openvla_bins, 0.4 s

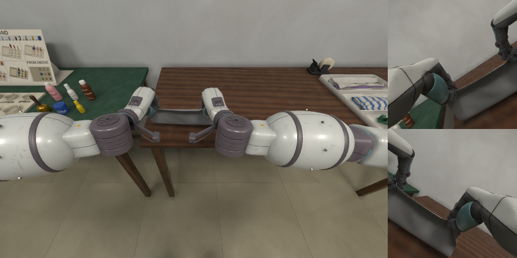R 49 -87 594, -8 5 100, -8 -100 4, 0, tips 21 48 154, 29 65 156, 6 62 155. L -155 -89 594, 6 5 100, -9 100 -4, 0, tips 20 -47 153, 29 -62 155, 6 -60 154. Base. Head 0 49. Camera 1321, 0 -66 -75

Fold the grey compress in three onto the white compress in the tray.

128 87 126 123 128 128 0 129 131 126 128 125 126 128 127 127 128 88 125 124 128 128 0 128 127 127 128 129 128 128 128 128 128 128 128 128 128
